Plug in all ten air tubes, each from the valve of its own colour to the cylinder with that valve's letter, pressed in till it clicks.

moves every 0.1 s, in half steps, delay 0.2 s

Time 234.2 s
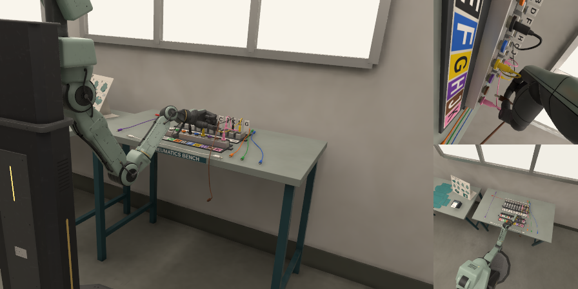C517 R510609662595524483519496598000t522542628i528566631m508554576r487552567e412642585

hold
hold
hold
hold
hold
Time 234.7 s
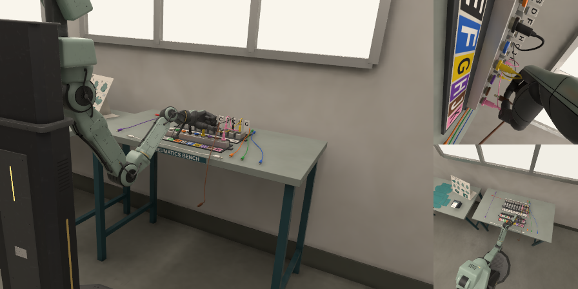C517 R510609662595524483519496598000t522542629i525566632m508554575r487552567e412642584

hold
hold
hold
hold
hold
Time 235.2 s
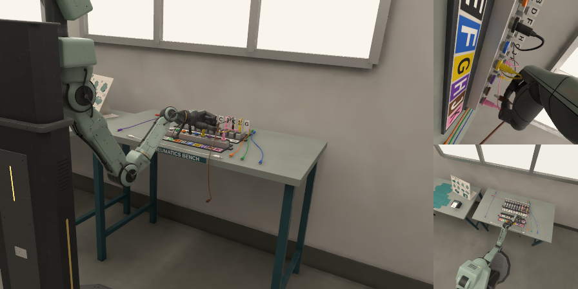C517 R510609662595524483519496598000t522542629i525566632m508554575r487552567e412642584

hold
hold
hold
hold
hold
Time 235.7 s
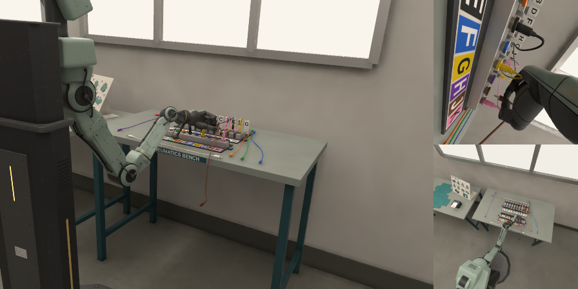C517 R510609662595524483519496598000t522542629i525566632m508554575r487552567e412642584

hold
hold
hold
hold
hold
